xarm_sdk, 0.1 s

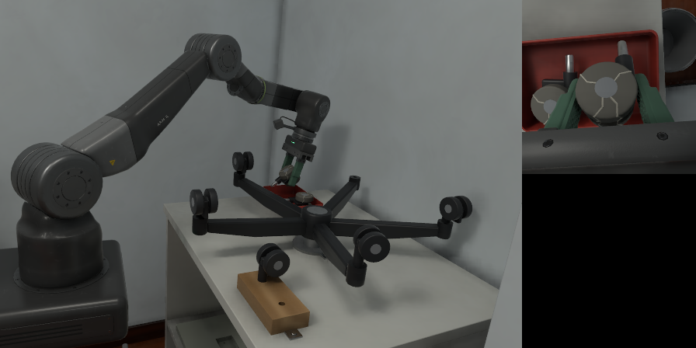R 653 295 74, -28 -2 -96, -4 100 0, 51. Base. Camera 129 -817 451, 35 89 -29, 94 -35 7
arm.set_servo_cartesian([653.0, 295.2, 74.1, -179.7, -16.2, -177.6])
arm.set_gripper_position(391)
base.move(0.0, 0.0, 0.0)

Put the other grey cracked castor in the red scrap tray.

arm.set_servo_cartesian([653.0, 295.5, 67.2, -179.7, -16.2, -177.6])
arm.set_gripper_position(314)
